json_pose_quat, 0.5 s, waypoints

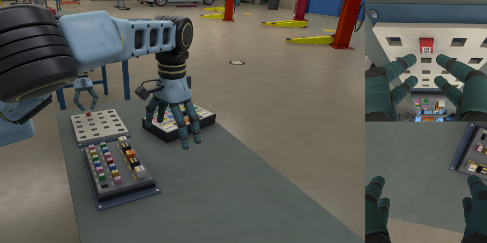R 332 -396 274, 0 0 -100, 0 100 0, 112, tips 19 -66 131, 19 66 131, -19 66 131, -19 -66 131. L 453 329 48, -14 -44 -89, 95 -30 0, 26, tips 19 21 131, 19 -21 131, -19 -21 131, -19 21 131. Base. Camera -57 -840 599, 61 64 -46, 73 -68 2
{"right": {"position": [0.332, -0.396, 0.274], "rotation": [0.001, 0.000, -1.000, 0.000], "gripper": 0.112, "thumb": [0.019, -0.066, 0.131], "index": [0.019, 0.066, 0.131], "middle": [-0.019, 0.066, 0.131], "ring": [-0.019, -0.066, 0.131]}, "left": {"position": [0.453, 0.329, 0.048], "rotation": [0.140, 0.783, 0.575, -0.191], "gripper": 0.026, "thumb": [0.019, 0.021, 0.131], "index": [0.019, -0.021, 0.131], "middle": [-0.019, -0.021, 0.131], "ring": [-0.019, 0.021, 0.131]}, "base": [0.000, 0.000, 0.000]}

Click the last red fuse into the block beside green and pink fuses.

{"left": {"position": [0.454, 0.330, 0.026], "rotation": [0.140, 0.784, 0.575, -0.189], "index": [0.019, -0.022, 0.131]}}
